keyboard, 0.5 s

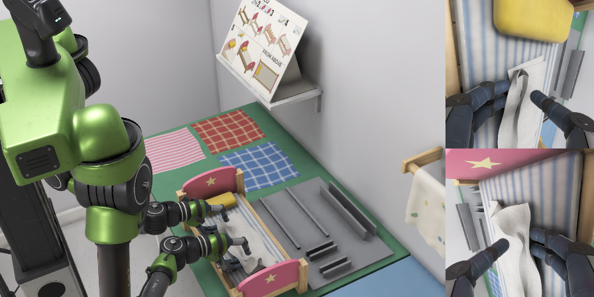R -39 1180 1001, 59 76 27, -70 64 -31, 27, tips 0 -23 146, 12 21 146, -12 21 146. L -103 1180 1141, 59 76 27, 70 -64 31, 27, tips 0 22 145, 12 -21 146, -12 -21 146. Base. Camera 1292, -5 61 79, 100 8 0

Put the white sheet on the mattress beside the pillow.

R> a9 r1 s2 k1 j1 z2 L> a9 r1 s3 k1 j1 index 0 1 0
